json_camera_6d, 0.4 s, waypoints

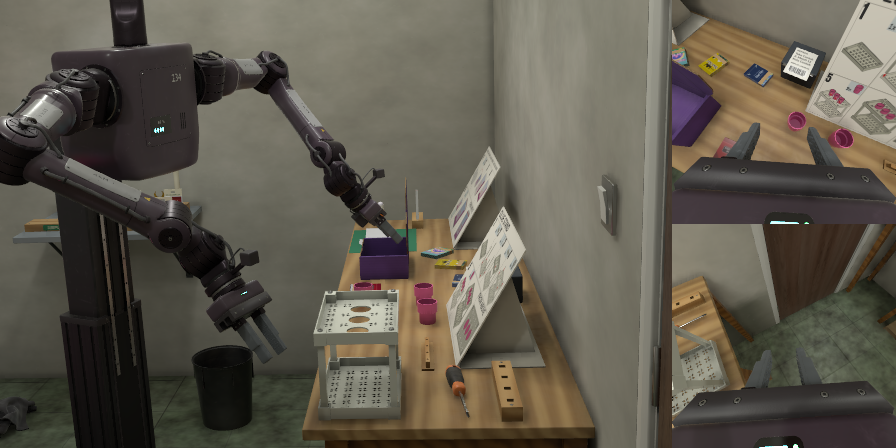R -110 217 1566, 59 79 -14, -50 23 -84, 34. L 147 28 2393, 66 67 34, 27 21 -94, 67. Base. Camera 787, -5 -97 -23
{"right": {"position": [-0.110, 0.217, 1.566], "rotation": [0.633, -0.564, -0.530, -0.499, 0.227, -0.836], "gripper": 0.034}, "left": {"position": [0.147, 0.028, 2.393], "rotation": [0.701, -0.712, 0.044, 0.272, 0.209, -0.939], "gripper": 0.067}, "base": [0.000, 0.000, 0.000]}

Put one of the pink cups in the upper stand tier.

{"right": {"position": [-0.110, 0.217, 1.565], "rotation": [0.632, -0.564, -0.531, -0.499, 0.227, -0.836], "gripper": 0.034}, "left": {"position": [0.209, 0.138, 2.392], "rotation": [0.703, -0.710, 0.039, 0.265, 0.211, -0.941], "gripper": 0.067}, "base": [0.000, 0.000, 0.000]}
